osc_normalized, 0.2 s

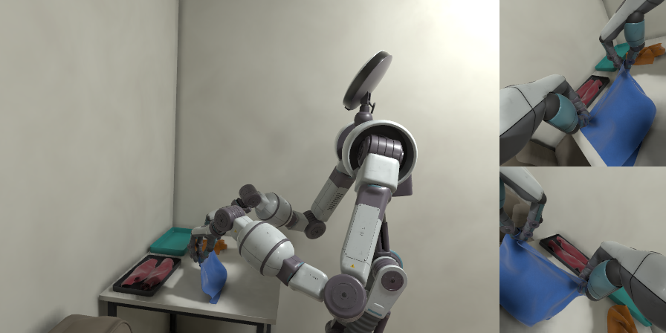R 635 6 162, 17 3 -98, 97 20 17, 0, tips 20 49 152, 28 65 155, 6 64 154. L 630 203 161, 16 -9 -98, -88 44 -19, 0, tips 21 -50 152, 29 -65 155, 6 -63 154. Base. Camera 266 1400 704, 16 -98 -14, -98 -17 6

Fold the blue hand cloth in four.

[0.092, 0.001, -0.075, -0.001, 0.019, 0.000, 1.00, 0.000, 0.000, 0.000, 0.000, 0.000, 0.000, 0.000, 0.000, 0.000, 0.090, 0.000, -0.081, 0.018, 0.017, 0.021, 1.00, 0.000, 0.000, 0.000, 0.000, 0.000, 0.000, 0.000, 0.000, 0.000, 0.000, 0.000, 0.000]
